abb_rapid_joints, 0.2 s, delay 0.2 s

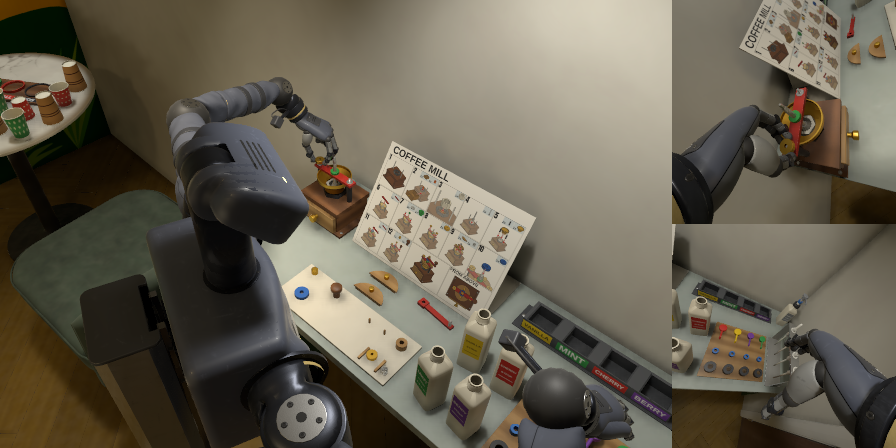R joints 96 85 -77 131 -104 78 -133, 440 -329 1140, 0 0 -100, 100 0 0, 96, tips 15 -12 123, 21 106 124, 4 106 125, -13 107 122, -28 104 102. L joints 75 88 -92 62 134 -61 -75, 437 636 968, 0 0 -100, -83 56 0, 19, tips 16 -30 124, 24 -65 125, 6 -65 125, -10 -42 56, -22 -42 51. Torso joints 747. Base. Camera -23 -544 1939, 28 66 -70, 91 -41 -1
T_ROB_R: MoveAbsJ [95.9,84.8,-77.2,130.6,-104.1,78.1,-133.0], vmax, fine, tool0;
T_ROB_R: g_MoveTo 96.0;
T_ROB_R: Set_thumb [14.9,-12.0,123.1];
T_ROB_R: Set_index [21.1,105.6,124.2];
T_ROB_R: Set_middle [3.9,106.3,125.3];
T_ROB_R: Set_ring [-12.5,106.7,121.6];
T_ROB_R: Set_little [-28.1,104.4,102.2];
T_ROB_L: MoveAbsJ [75.4,88.0,-91.9,62.1,134.3,-61.1,-75.2], vmax, fine, tool0;
T_ROB_L: g_MoveTo 19.4;
T_ROB_L: Set_thumb [15.6,-30.1,124.1];
T_ROB_L: Set_index [24.0,-64.5,125.3];
T_ROB_L: Set_middle [6.5,-64.6,125.3];
T_ROB_L: Set_ring [-9.8,-42.5,55.8];
T_ROB_L: Set_little [-21.9,-41.5,50.9];
Set_torso [747.5];
Set_base [0.0,0.0,0.0];

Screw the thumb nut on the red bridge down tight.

T_ROB_R: MoveAbsJ [95.7,85.2,-77.3,130.9,-104.3,77.7,-133.0], vmax, fine, tool0;
T_ROB_L: MoveAbsJ [77.6,77.6,-93.6,43.8,137.1,-81.9,-100.9], vmax, fine, tool0;
T_ROB_L: g_MoveTo 4.2;
T_ROB_L: Set_thumb [14.5,-39.9,121.7];
T_ROB_L: Set_index [23.1,-59.5,124.2];
T_ROB_L: Set_middle [6.5,-60.1,123.9];
T_ROB_L: Set_ring [-10.2,-42.7,57.3];
T_ROB_L: Set_little [-20.9,-41.0,52.4];
Set_torso [749.8];
Set_base [-0.1,0.0,0.0];
